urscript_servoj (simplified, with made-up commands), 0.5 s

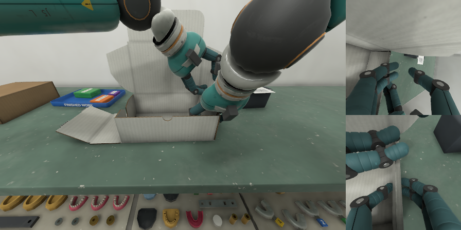R joints 116 39 -125 120 -137 58 36, 484 -106 891, 62 -4 -78, 1 -100 6, 13, tips 0 -29 145, 12 1 145, -12 1 145. L joints 77 37 -65 100 -123 44 15, 526 -104 980, 41 -67 -61, 16 -61 78, 20, tips 0 19 146, 12 -18 147, -12 -18 147. Torso joints 482. Base. Head 0 30. Camera 199 -1 1063, 87 0 -50, 0 -100 0
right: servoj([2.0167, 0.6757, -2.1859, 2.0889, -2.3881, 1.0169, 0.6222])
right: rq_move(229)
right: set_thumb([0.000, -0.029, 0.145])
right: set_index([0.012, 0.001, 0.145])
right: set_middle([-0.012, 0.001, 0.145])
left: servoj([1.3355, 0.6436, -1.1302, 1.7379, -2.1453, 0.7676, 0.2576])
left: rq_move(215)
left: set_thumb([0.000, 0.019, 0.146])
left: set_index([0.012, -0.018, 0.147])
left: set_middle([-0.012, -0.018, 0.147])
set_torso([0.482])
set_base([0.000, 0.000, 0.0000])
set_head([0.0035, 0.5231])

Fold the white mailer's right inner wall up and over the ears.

right: servoj([2.0151, 0.6778, -2.1856, 2.0876, -2.3907, 1.0134, 0.6225])
right: rq_move(255)
right: set_thumb([0.000, -0.011, 0.139])
right: set_index([0.012, -0.007, 0.141])
right: set_middle([-0.012, -0.007, 0.141])
left: servoj([1.2924, 0.6314, -1.1459, 1.7186, -2.1865, 0.7311, 0.2515])
left: set_thumb([0.000, 0.020, 0.145])
